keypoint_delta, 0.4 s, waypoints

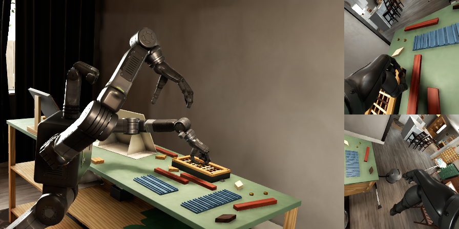R 12 210 1297, 0 100 0, 100 0 -1, 96, tips 15 -12 123, 21 106 124, 4 106 125, -13 107 122, -28 104 102. L 188 621 1898, 2 100 -1, -97 3 23, 7, tips 18 -32 106, 18 -61 108, 6 -45 63, -11 -43 56, -22 -42 51. Base. Camera 1572, 1 19 98, 100 -7 0

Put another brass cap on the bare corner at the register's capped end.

R500500500t500500500 L484500654506501492493501515t500490495i502513493m500501501r500500500l501501501 B500500500
